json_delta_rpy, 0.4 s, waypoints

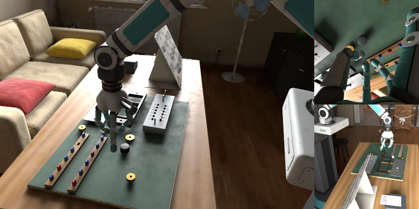R 649 93 97, -1 0 -100, 98 21 -1, 26, tips 0 -21 147, 112 -36 129, 12 17 147, -12 17 147, -111 -36 131. Base. Camera 300 638 591, 30 -79 -53, -92 -38 5

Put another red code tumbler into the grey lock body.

{"arm": {"position": {"x": 37.9, "y": 74.0, "z": -15.8}, "rotation": {"roll": 0.4, "pitch": -0.2, "yaw": -1.0}, "thumb": {"thumb_x": 0.0, "thumb_y": -0.1, "thumb_z": 0.0}, "index": {"index_x": -0.4, "index_y": 0.3, "index_z": 0.8}, "middle": {"middle_x": 0.0, "middle_y": 0.2, "middle_z": 0.0}, "ring": {"ring_x": 0.6, "ring_y": 0.2, "ring_z": 0.3}, "little": {"little_x": -2.3, "little_y": -0.8, "little_z": -2.4}}}
